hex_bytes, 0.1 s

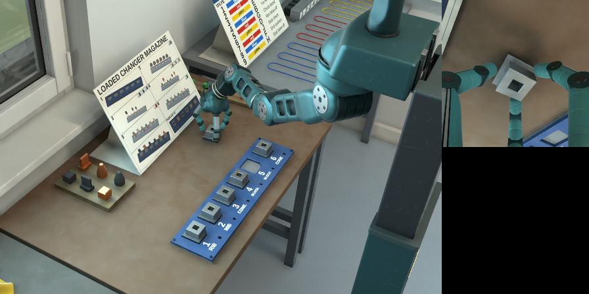R 34 1235 1603, 0 100 0, 93 0 -36, 58, tips 0 -37 153, 32 18 152, -33 19 152. Base. Camera 1264, 3 63 77, 100 -5 0

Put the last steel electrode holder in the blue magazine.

8008008008008008009C3800800800800800800800800800800800800
